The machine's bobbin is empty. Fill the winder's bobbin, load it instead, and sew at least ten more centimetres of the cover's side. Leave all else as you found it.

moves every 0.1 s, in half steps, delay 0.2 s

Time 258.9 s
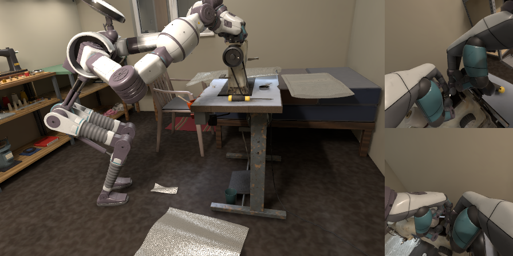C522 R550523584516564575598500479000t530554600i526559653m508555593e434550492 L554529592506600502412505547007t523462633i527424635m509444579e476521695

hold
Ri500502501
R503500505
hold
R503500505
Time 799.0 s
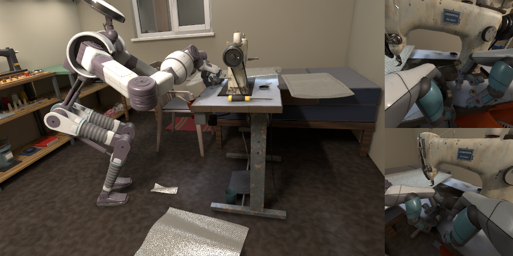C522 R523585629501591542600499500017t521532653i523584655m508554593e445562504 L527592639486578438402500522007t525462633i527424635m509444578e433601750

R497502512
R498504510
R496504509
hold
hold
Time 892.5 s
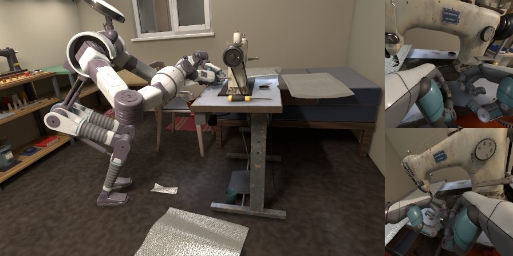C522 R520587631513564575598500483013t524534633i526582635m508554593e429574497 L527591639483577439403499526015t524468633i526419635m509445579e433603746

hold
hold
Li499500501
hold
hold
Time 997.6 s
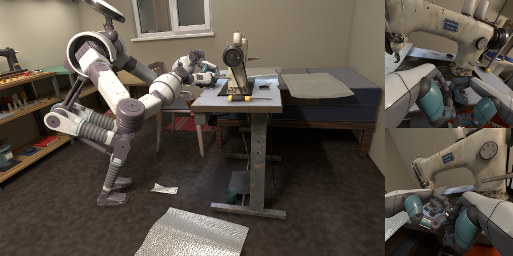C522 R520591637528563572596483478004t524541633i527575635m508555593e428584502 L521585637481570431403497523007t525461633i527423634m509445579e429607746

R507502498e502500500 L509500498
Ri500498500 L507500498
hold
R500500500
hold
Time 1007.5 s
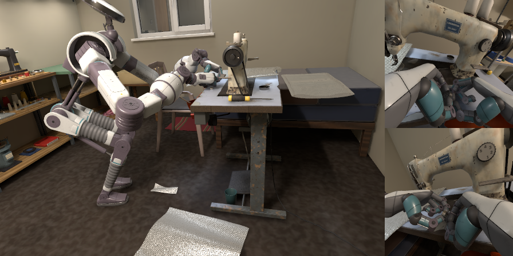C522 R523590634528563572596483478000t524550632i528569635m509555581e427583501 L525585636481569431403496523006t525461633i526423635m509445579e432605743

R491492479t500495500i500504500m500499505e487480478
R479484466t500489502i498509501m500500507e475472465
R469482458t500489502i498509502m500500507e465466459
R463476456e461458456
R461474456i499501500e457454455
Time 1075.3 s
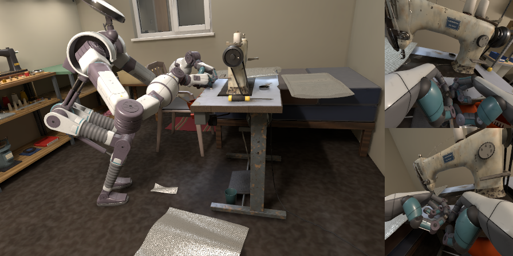C522 R515592637528563572596483478004t524541634i526576635m509554592e426585501 L517588639486570430402498518007t524461633i526423634m509445579e424609749

Ri500499500
hold
hold
L500498498
hold
Ri500498499
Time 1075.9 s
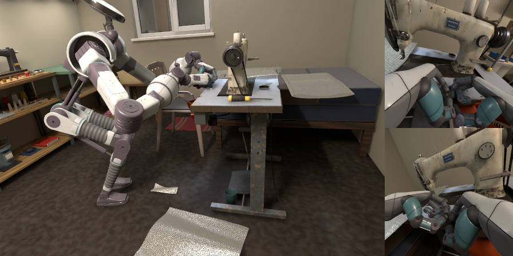C522 R515592637528563572596483478003t524541634i526576636m509554592e426585501 L517588639486570430402498518007t524461633i526423634m509445579e424609749

L500498500
hold
hold
hold
hold
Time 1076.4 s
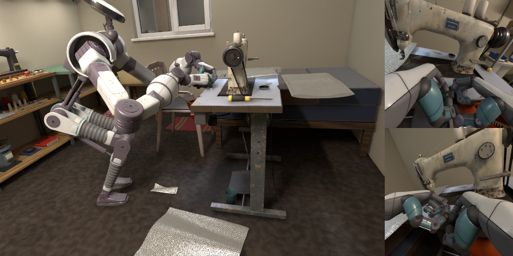C522 R515592637528563572596483478003t524541634i527575635m509554592e426585501 L517587639486570430402498518007t524461633i526423635m509445579e425609749

L499498498
Ri500499500 Lt500491497i502509495
Ri500500501
hold
hold
hold
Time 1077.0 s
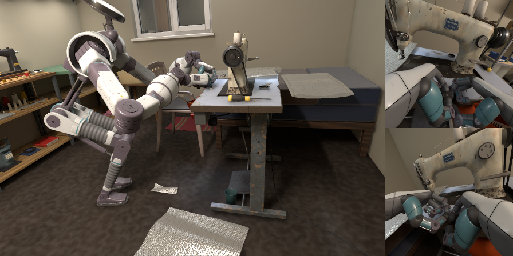C522 R515592637528563572596483478003t524541634i527575636m509554592e426585501 L516587639486570430402498518007t523461633i527423634m509445579e425609749

L499498498
hold
Ri500500499
hold
hold
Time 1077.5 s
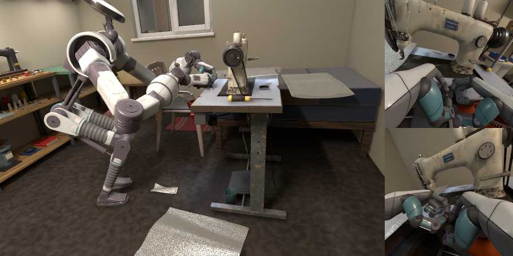C522 R515592637528563572596483478003t524541634i527575636m509554593e426585501 L516587638486570430402498518007t523461633i527423634m509445579e425609749

hold
hold
L500500498
hold
hold
Ri500500501
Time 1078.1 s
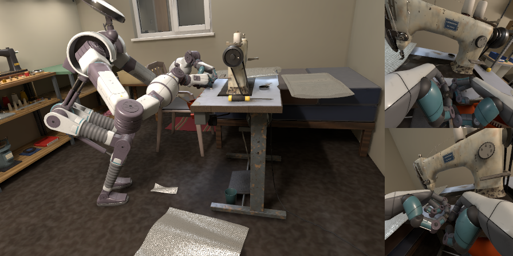C522 R515592637528563572596483478003t524541634i527575635m509554593e426585501 L516587638486570430402498518007t523461633i527423634m509445579e425609749

hold
hold
hold
R500498500 L500498500t503491497
L502496500
R500498500i500499499
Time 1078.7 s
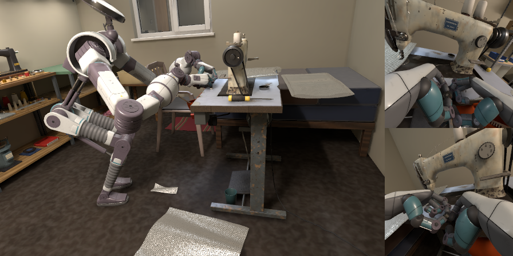C522 R515592637528563572596483478004t524541634i527576636m509554593e426585501 L516587638486570430402498518007t523461633i527423634m509445579e425609749

R502498500 L502496500
hold
hold
Ri500499500
hold
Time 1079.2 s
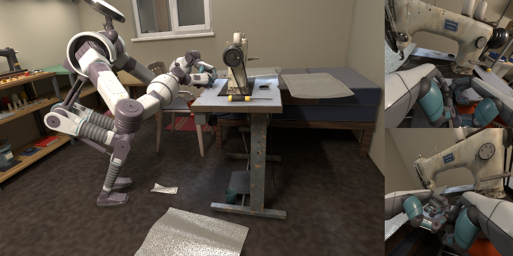C522 R515591637528563572596483478003t524541634i527576635m509554593e426585501 L516586638486570430402498518007t524461633i527423634m509445579e425608749

hold
R502500499 L504500499
R505500497 L507500498
R509500496 L509500496
R509500498 L509498498
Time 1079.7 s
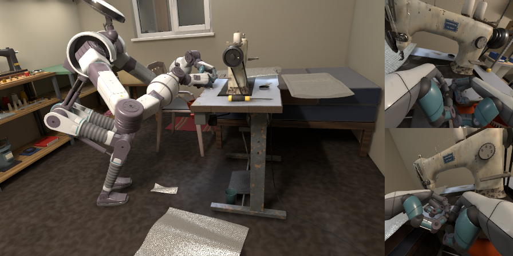C522 R516591637528563572596483478003t524541634i526576635m509554593e426585501 L517586638486570430402498518007t524461633i527423634m509445579e426608748

R509500498 L509498498
R507500498 L509498498
hold
R502500499
L500500500
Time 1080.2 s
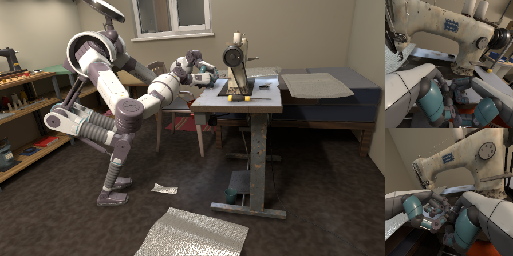C522 R518591636528563572596483478003t524541634i526575635m509554593e426584501 L519586637486570430402498518007t524461633i527423634m509445579e427608747

hold
hold
hold
R502500499 L504500499
R506500499 L507500498
R509500498 L509500498
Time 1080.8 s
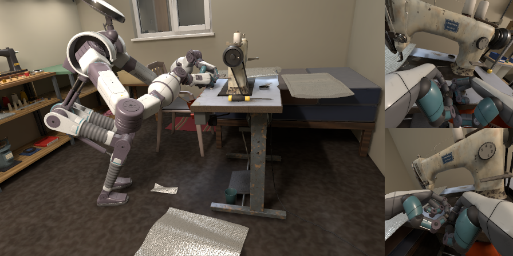C522 R518591636528563572596483478003t524541634i526575635m509554593e426584501 L519586637486570430402498518007t524461633i527423634m509445579e427608747

R509500498 L509500498
R509500498 L509498498
R509500498i500498499 L509498498
L507500498
hold
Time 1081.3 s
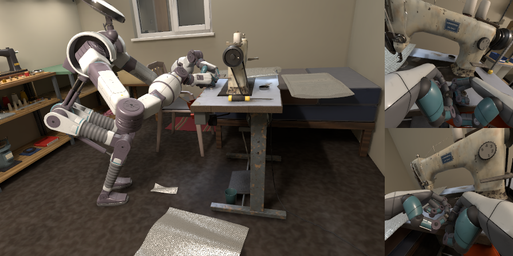C522 R520591636528563572596483478003t524541633i526575635m509554593e427584501 L521586637486570430402498518007t524461633i527423634m509445579e429607746

hold
Ri500499500
hold
R502502500 L502500500
R506502499t499500499 L504500499
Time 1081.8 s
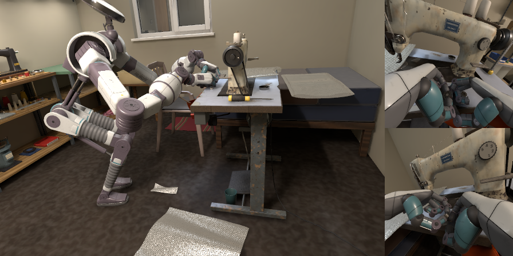C522 R520591636528563572596483478003t525541633i527575635m509554593e427584501 L522586636486570430402498518007t524461633i527423634m509445579e429607746

R509502498 L509500498
R511502496 L511500496
R511502496e504494499 L509500498
R511502496t498500500e504494499 L509500498
R509502498t498500501e502496500 L507500498
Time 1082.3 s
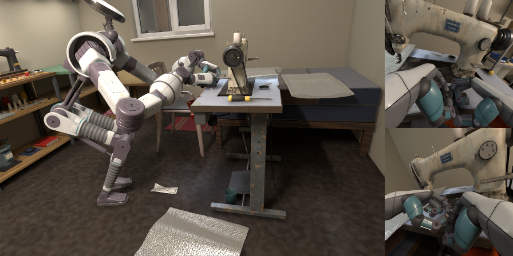C522 R522591635527563572596483478003t525541632i527575635m509554593e428583501 L523586636486570430402498518007t524461633i527423634m509445579e430607745

L504498499
hold
Ri500500499
hold
hold
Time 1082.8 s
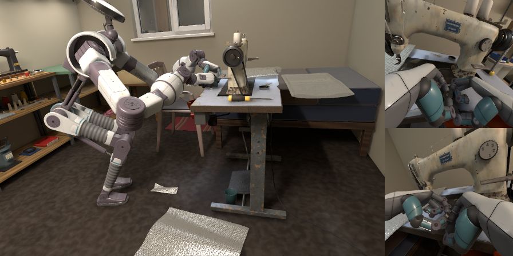C522 R523591635528563572596483478003t524541633i527575635m509554593e428583501 L524586636486570430402498518007t524461633i527423634m509445579e430606744

R500502500
R500500500
Ri500500501
hold
hold
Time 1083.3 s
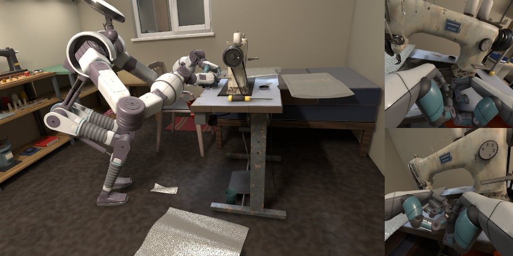C522 R523591635528563572596483478003t524541633i527576635m509554593e428583501 L524586636486570430402498518007t524461633i527423634m509445579e430606744

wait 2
Ri499499500
R498500500
Ri500498499
R499500498t500499501
hold
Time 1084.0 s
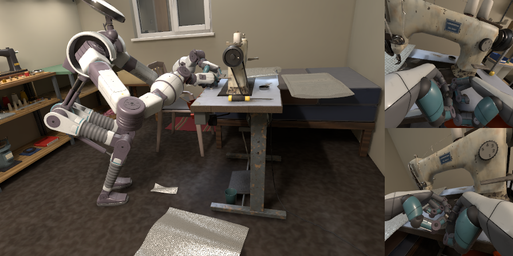C522 R523590635528563572596483478003t523541633i526576636m509554593e428583501 L524586636486570430402498518007t524461633i527424634m509445579e430606744

hold
hold
L502498500
R498500500
R498498500t500499500
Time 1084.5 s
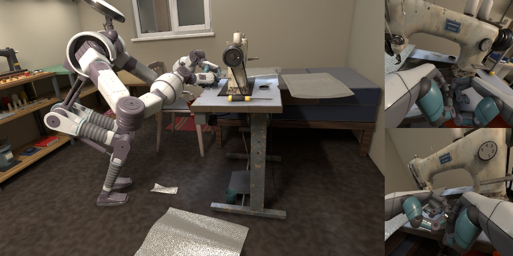C522 R523590635528563572596483478003t524541634i526575635m509554593e428582501 L524586636486570430402498518007t524461633i527424634m509445579e430606744

Rt500500499 L500500500
hold
hold
R499500498
hold
R499498498
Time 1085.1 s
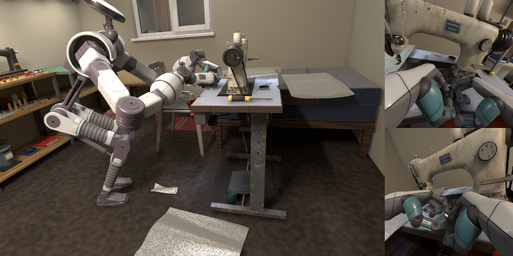C522 R523590634528563572596483478003t524541633i526575635m509554593e428582501 L524585636486570430402498518007t524461633i527424634m509445579e430606744

hold
hold
hold
hold
R498498500
hold
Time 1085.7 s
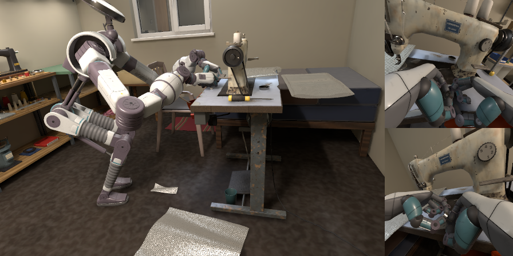C522 R523590634528563572596483478003t524541633i526575635m509554593e427582501 L524585636486570430402498518007t524461633i527424634m509445579e430606744

R499498498
hold
hold
hold
hold
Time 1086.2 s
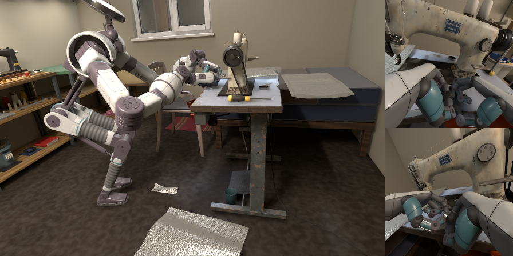C522 R522590634528563572596483478003t524541633i526575635m509554593e427582500 L524585636486570430402498518007t524461633i527424634m509445579e430606744

R500498502
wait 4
Rt501502499i501497499m500500499
R502500500t501505498i501495498m500500496
Rt501507498i501493497
Rm500500496
